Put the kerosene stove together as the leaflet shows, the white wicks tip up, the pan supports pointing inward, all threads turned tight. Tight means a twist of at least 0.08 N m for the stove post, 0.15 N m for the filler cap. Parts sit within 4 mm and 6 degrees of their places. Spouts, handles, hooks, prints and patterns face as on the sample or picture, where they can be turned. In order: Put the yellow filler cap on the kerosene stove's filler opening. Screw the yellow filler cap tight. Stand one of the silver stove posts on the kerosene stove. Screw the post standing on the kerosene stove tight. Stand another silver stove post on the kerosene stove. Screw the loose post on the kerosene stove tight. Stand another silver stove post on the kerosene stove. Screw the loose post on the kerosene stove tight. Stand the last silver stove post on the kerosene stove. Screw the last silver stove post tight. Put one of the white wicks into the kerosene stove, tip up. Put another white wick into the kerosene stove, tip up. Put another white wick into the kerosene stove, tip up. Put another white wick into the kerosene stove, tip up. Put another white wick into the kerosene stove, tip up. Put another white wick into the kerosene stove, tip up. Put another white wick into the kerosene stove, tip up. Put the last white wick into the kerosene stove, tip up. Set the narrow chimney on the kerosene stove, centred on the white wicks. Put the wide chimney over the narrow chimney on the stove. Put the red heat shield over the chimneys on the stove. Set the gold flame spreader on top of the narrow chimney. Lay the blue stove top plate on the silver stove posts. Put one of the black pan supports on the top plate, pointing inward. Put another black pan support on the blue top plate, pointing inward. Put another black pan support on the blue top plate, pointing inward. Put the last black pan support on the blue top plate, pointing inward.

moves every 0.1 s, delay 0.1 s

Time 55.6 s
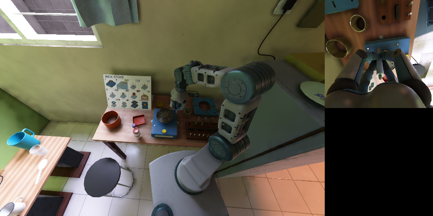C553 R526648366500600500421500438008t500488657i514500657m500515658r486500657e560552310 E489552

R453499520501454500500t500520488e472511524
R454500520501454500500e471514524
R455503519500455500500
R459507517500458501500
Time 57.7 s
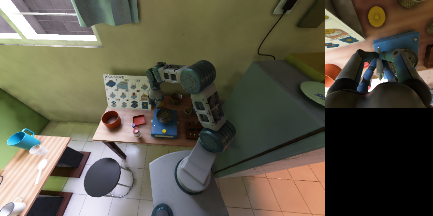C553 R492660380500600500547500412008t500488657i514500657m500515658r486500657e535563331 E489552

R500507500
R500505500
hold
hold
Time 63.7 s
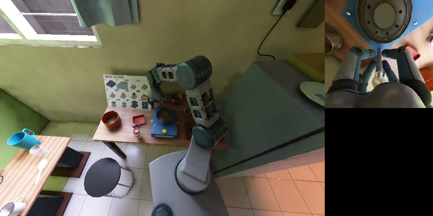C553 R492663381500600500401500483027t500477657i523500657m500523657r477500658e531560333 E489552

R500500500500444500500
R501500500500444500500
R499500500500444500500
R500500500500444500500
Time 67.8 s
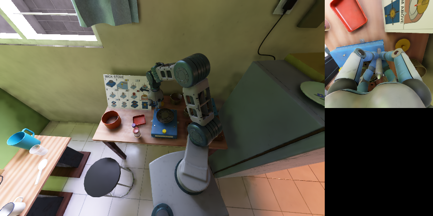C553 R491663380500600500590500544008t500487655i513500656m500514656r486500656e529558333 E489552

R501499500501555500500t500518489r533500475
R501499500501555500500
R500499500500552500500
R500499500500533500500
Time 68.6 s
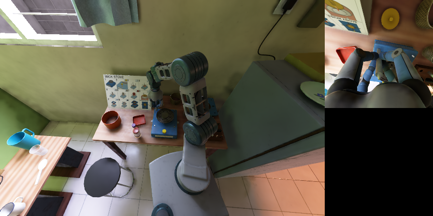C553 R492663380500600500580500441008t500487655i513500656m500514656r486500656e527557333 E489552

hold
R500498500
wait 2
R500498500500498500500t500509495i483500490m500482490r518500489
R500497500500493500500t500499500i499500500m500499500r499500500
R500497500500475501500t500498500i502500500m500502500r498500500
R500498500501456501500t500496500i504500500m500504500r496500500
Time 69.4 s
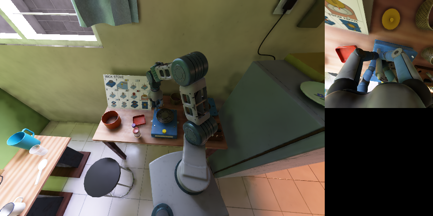C553 R492663380500600500583499444010t500486656i514500656m500515656r485500657e527557333 E489552

R500499500501446500500t500496499i504500499m500504499r497500499
R501500500500444500500e505504501
R501500500500444500500t500498500i503500500m500502500r497500500
R501500500500444500500t500497502i503500501m500502501r496500501
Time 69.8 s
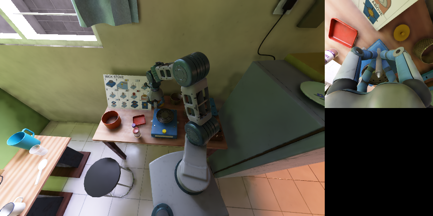C553 R491662381500600500599500512019t500481655i518500656m500519656r481500656e528557333 E489552

R499500500500444500500t500497502i503500501m500503501
R499500500500444500500t500497502i503500501r497500501
R501500500500444500500
R501500499500444500500i502500501
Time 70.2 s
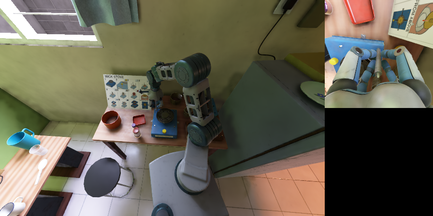C553 R491662381500600500559500581025t500478657i521500657m500522657r478500657e529558333 E489552

R500500500500444500500t500499500
R500500500500444500500
R500500500500444500500e504503500
R500500500500444500500
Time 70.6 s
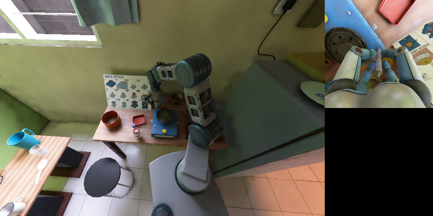C553 R491662381500600500481500598027t500477657i523500657m500523657r477500657e530559333 E489552

R500500500500444500500
R499500500501444500500
R500500500501444500500
R501499500500444500500
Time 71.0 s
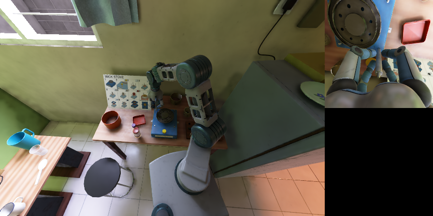C553 R492663380500600500416500553027t500477657i523500657m500523657r477500657e531560333 E489552

R500500500500444499500
R499500500500444500500
R500500500500444500500e504504499
R501500500500444500500
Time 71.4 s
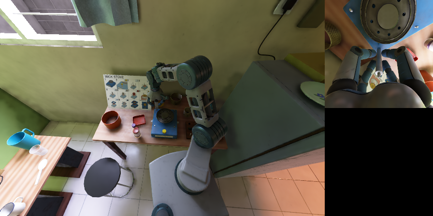C553 R491663381500600500403500475027t500477657i523500657m500523657r477500657e532560333 E489552

R501500500501445500500
R499500500501444500500
R499500500500444500500
R500500500500444500500
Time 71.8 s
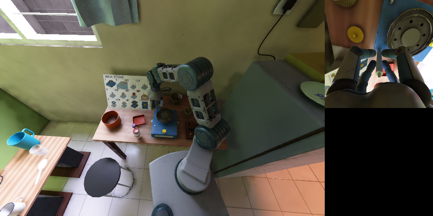C553 R492663381500600500452500412027t500477657i523500657m500523657r477500657e533561333 E489552

R501500500500444500500
R500500500500448500500
R500500500500467500500
hold
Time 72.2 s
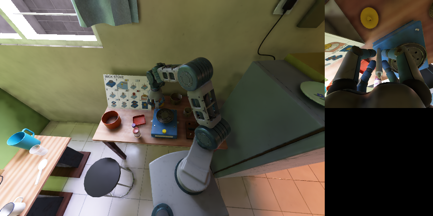C553 R491663381500600500529500404027t500477657i523500657m500523657r477500657e532562333 E489552

R500499500501498500500
hold
R500500500
R500500500500502500500t500511500i489500500m500489500r511500500
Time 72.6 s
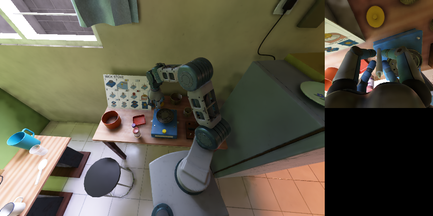C553 R491662381500600500540500408027t500477657i523500657m500523657r477500657e533562333 E489552

R500500500500504500500t500506498i491500497m500492497r509500497
R500500500499508500500t500503500i496500500m500497500r504500500
R500501500500512500500t500503500i497500500m500499500r503500500
R500500500500524500500t500510496i485500493m500485493r515500493
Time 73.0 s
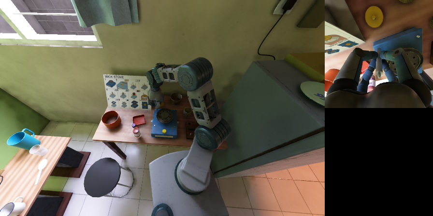C553 R492663381500600500534500406015t500483656i516500657m500517656r484500657e532562333 E489552

R500500500500540500500t500519489i472500482m500472483r528500482e501502500
R500500500500550500500t500522485i465500474m500465475r534500474
R500499500500554500500m500467476r533500475
R500499500500555500500t500520487
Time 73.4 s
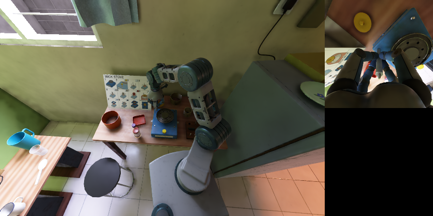C553 R491663380500600500484500401008t500487655i514500656m500515656r486500656e532562333 E489552

R500499500500555500500
R500499500500555500500
R499499500500554500500
R499499500500554500500
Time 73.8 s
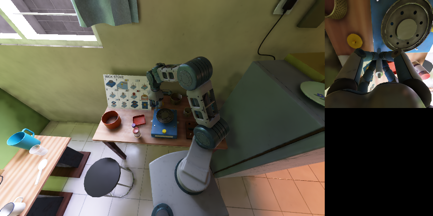C553 R492663380500600500418500443008t500487655i514500656m500514656r487500656e532561333 E489552

R499499500500555500500
R499499500500555500500e500500500
R499499501500555500500
R499499501500554500500
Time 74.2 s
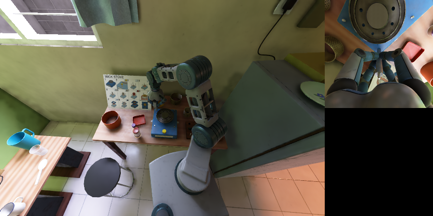C553 R492663380500600500402500519008t500487655i514500656m500514656r487500656e531560333 E489552

R499499501500554500500
R499499501500555500500
R499499501500555500500
R499499501500555500500
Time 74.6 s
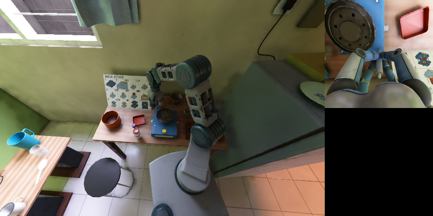C553 R492663380500600500445500584008t500487655i514500656m500514656r487500656e530560333 E489552

R500499501501555500500
R500499501501555500500e501500499
R500499501500555500500
R500499501500554501500
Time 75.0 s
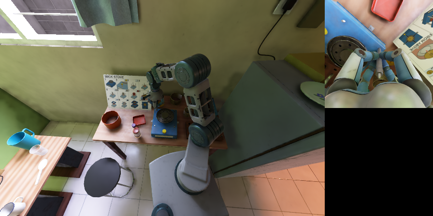C553 R492663380500600500522500598008t500487655i514500656m500514656r487500656e530559333 E489552

R500499501500555500500
R500499501500555500500
R500499501500555500500
R500499501500555500500
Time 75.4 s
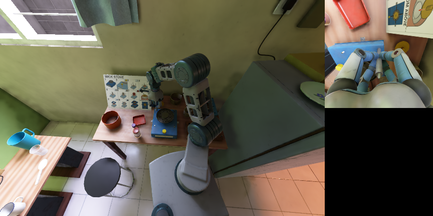C553 R492663380500600500585500553008t500487655i514500656m500514656r487500656e529558333 E489552

R500499501500555500500
R500499501500554500500
R501499501501554500500e500499499
R501499501500543500500
